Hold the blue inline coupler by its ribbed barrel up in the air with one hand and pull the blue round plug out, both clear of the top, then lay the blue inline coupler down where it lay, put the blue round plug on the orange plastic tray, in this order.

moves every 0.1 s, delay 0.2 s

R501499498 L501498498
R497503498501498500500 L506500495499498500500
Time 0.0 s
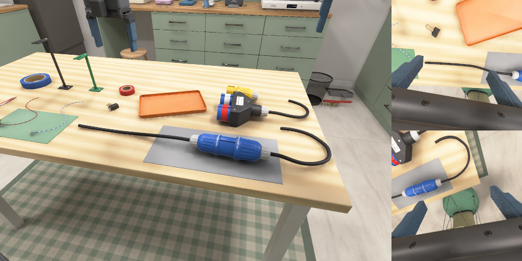C537 R573524355500600500593500463110e662490267 L444547410500600500593500463110e345515335

R492510496503494500500 L515503489498494500500
R486519494504489501500 L528508482496489500500
R480527492506485501500 L539511475494484499500e518486514
R476532491507483501500 L546514471493482499500e521484516
R475533490507482501500 L547513469493482499500e523485517
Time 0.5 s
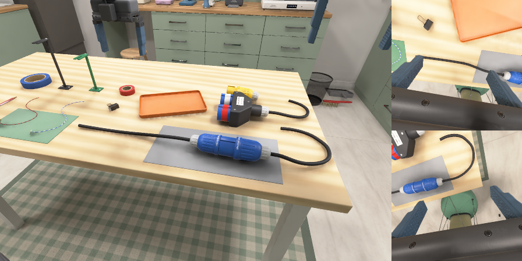C537 R568532353499600505597502477110e664494269 L454551404501600494597498478110e349512338

R474533490507482501500e501517512 L547514469493481499500e524486518
R474532491507482501500e501517513 L546514470493481499500e525486518
R474532491507482501500e501518514 L547514470493481499500e527487519
R474533491507482501500e501520515 L548514470493481498500e528487519
R475533491507482501500e500522516 L548514470493481498500e529488519
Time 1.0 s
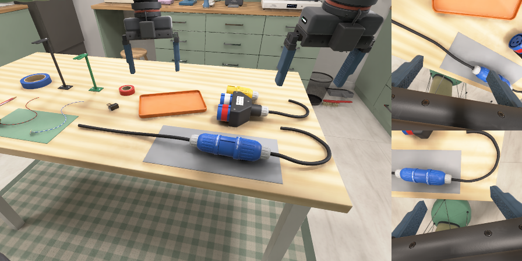C537 R554550349495598517599504510110e664502274 L478559389505598483599497512110e360504346

R475533491507482501500e500523516 L548514470493481499500e530488519
R477534494508482501500e500524516 L545518471493481499500e530492519
R480536498508482501500e500527516 L542524472493481498500e527495518
R484533501506484501500e502527514 L532526477493483498500
R490526504504487501500e501523510 L519526483495487499500e512511514
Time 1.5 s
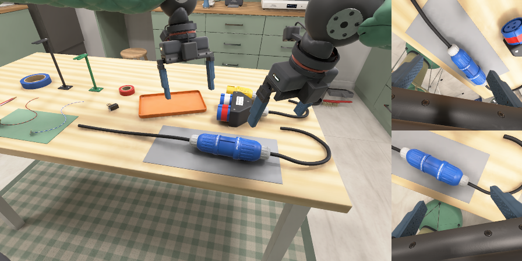C537 R541569346486595527591501542110e664512282 L502569374514596474589499545110e373499353

R495515503503492501500 L508517491497492499500e504516511
L503507495
L501499498
hold
hold
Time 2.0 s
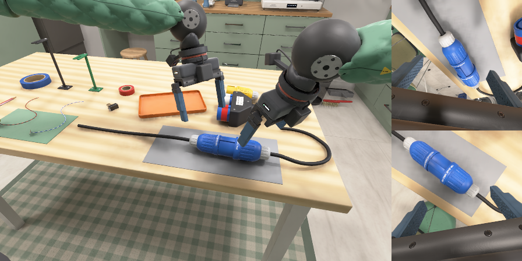C537 R538576347482594529585500553110e664517284 L507577369519594471583500556110e376502356

R501499500
hold
R501498499 L501498499
hold
hold
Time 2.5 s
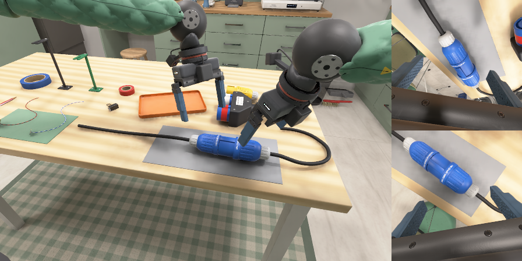C537 R538576348482594529585500553110e664517284 L507577370519594471583500556110e375502356

hold
R495519506 L504519492
R490540513 L507540485e513511514
R489553517 L510552483500499500500e517513517
R491549515 L510548484e518514517
R493537510 L508536486e513520516
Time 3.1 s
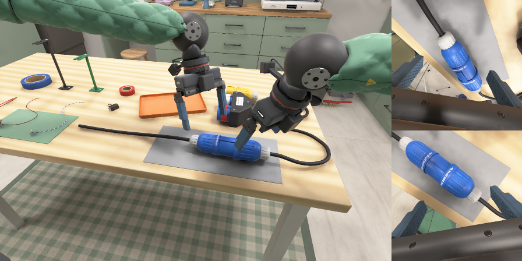C537 R536587352482594529585500553110e662525291 L509587366519594471583501556110e379505361

R496521505 L505520491e506524513
R498508501 L502508495e503518509
R499502499
hold
R501499498500499500460 L501499499500500500460
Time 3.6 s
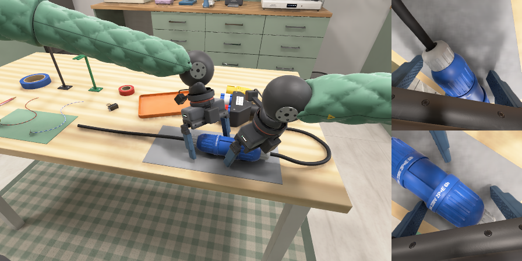C537 R533601356482594529585500553110e659531295 L511602361519594472583500556110e381512364

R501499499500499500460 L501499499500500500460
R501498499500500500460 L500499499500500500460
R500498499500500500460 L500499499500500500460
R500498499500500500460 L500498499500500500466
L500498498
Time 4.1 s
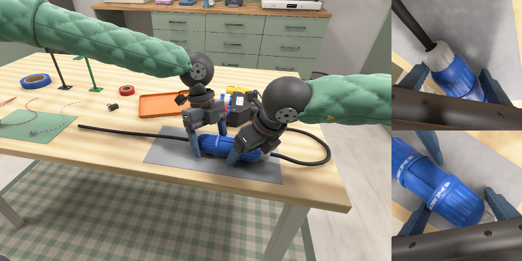C537 R533601355482594528584500554079e659531295 L511602362519594472582500557072e381513365

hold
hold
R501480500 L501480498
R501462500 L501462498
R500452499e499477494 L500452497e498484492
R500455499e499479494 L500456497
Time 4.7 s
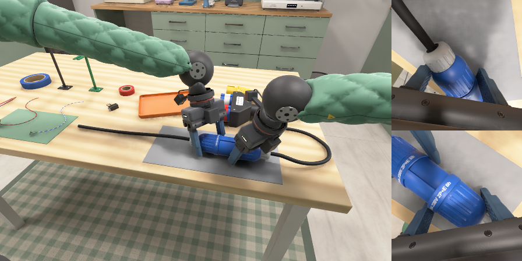C537 R533597355481594528584500554079e659527294 L511597362519594472582500557071e379510363

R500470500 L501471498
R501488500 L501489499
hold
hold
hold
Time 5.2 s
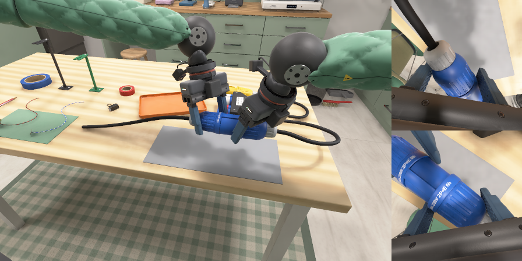C537 R533583355481594528584500554078e659521292 L512583362519594472582500557071e379505360

hold
hold
hold
hold
R505494500 L497495499
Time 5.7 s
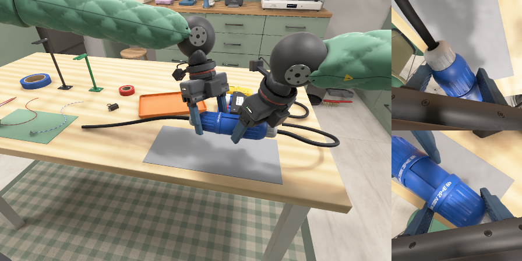C537 R533583355481594528584501554078e659521292 L512583362520594472582500558071e378505360

R508490498 L494491500
R511488497 L492489500
R513488497 L489490501
R516488497 L487489503
R517488496 L486489503
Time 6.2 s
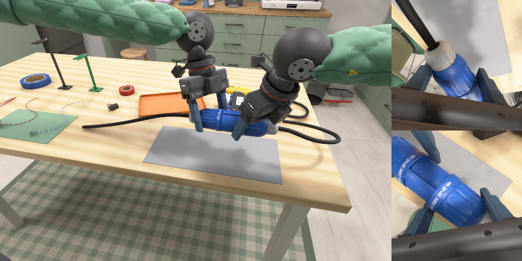C537 R533579355480594528583501555078e660520291 L511580362521594472582499558071e377505359

R517488496 L486489503
R517488496 L486490503
R513490497 L489491502
R510492496 L492493501
R509494496 L494495502
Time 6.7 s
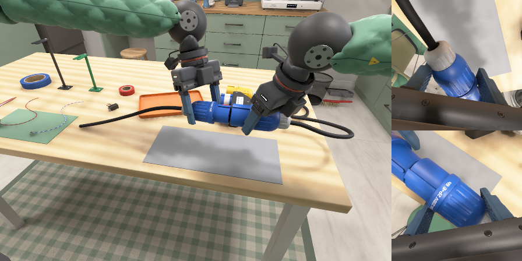C537 R539575354481594528584501554078e663519285 L506575363520594472583500556071e372506356

R507495497 L495496501
R504497498
L499498499
hold
hold
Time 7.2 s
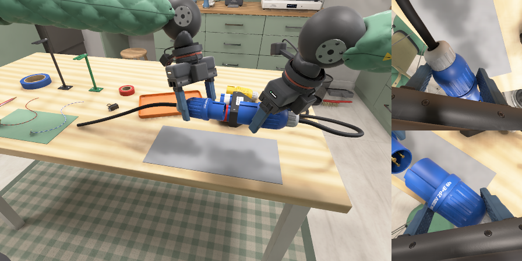C537 R542573353481594528584501554078e665519283 L504574364519594472583500556071e370507355

hold
hold
R500498497 L500498498
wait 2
L501498498
hold
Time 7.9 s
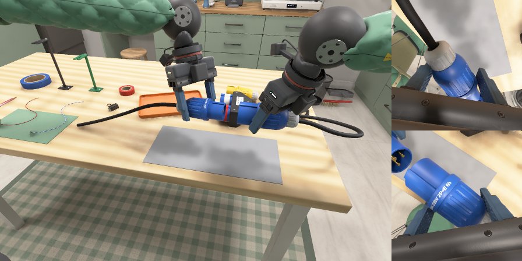C537 R542573353481594528584500554078e665519283 L504574364519594472583500556071e370507355

R500499499 L500497499
R497506499e497503505 L499492499
R494515500e495506509 L497486500e501496499
R490525502 L495479500e500494497
R487532503501500500500 L494472501e498494496
R486536503 L493471501e498495496
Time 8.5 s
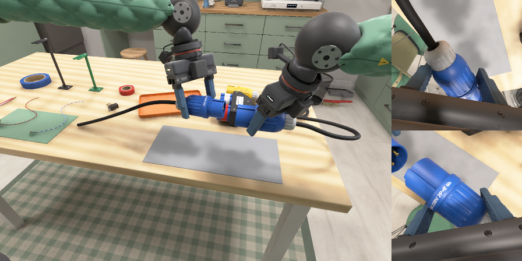C537 R540578353481594528584500554078e664520286 L503571364519594472583500556071e369505353

R487536502 L493470501e499495496
R490532501 L493470501e499494496
R494527500 L494472501e500495497
R497518499 L495478500e501497499
R500511499 L497486499e502499501
